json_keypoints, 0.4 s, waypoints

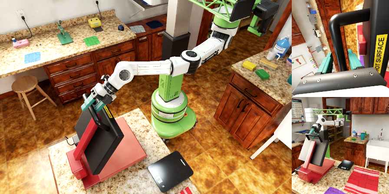R 430 -870 1361, 0 -81 -59, 0 59 -81, 48. Camera 1006 -915 2006, -59 34 -74, 50 87 0
{"arm": {"points": [429.8, -772.8, 1431.0, 430.0, -890.0, 1388.3, 430.2, -849.9, 1332.9]}}

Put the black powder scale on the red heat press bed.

{"arm": {"points": [431.4, -716.7, 1454.7, 435.0, -834.9, 1415.0, 427.4, -796.5, 1358.9]}}
